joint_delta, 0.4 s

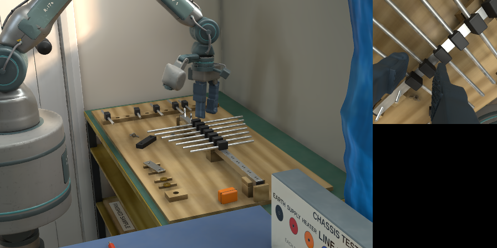R joints 2 38 98 -4 48 -125, 580 -30 118, -9 -5 -100, -80 -59 10, 37. Torso joints 147. Base. Camera 177 -1748 707, 19 92 -33, 97 -22 -5

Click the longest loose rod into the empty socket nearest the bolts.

R398496507502488425500 B500500500
